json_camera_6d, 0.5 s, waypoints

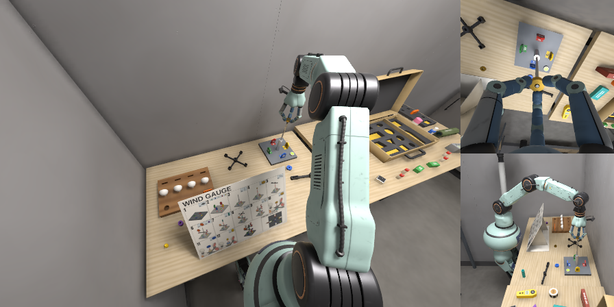R 302 -181 791, 3 65 76, 100 -7 1, 21, tips 0 -19 146, 16 9 146, -16 9 147. Base. Camera 771, 0 -62 -78
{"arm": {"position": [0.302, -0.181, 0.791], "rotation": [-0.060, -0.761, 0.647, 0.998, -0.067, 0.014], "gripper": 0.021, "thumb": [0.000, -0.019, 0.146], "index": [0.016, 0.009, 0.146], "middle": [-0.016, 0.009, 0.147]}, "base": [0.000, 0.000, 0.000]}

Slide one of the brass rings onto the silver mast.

{"arm": {"position": [0.301, -0.150, 0.828], "rotation": [-0.059, -0.761, 0.646, 0.955, -0.231, -0.185], "gripper": 0.006, "thumb": [0.000, -0.016, 0.145], "index": [0.011, 0.006, 0.144], "middle": [-0.010, 0.005, 0.144]}, "base": [0.000, 0.000, 0.000]}
